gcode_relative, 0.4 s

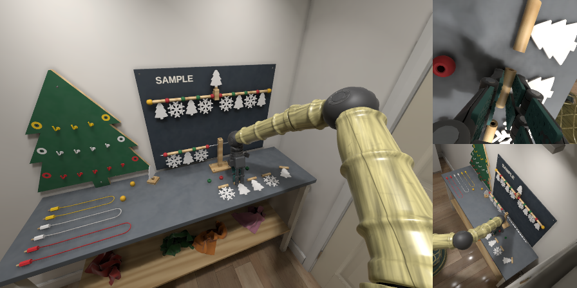R 817 -201 24, -23 -6 -97, -94 -24 24, 15. Base. Head -6 30. Camera 140 -10 653, 86 -9 -50, -10 -99 0

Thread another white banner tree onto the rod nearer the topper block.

G91 G1 X-0.1 Y0.3 Z27.9 A0.0 B0.0 C0.0 S9.5
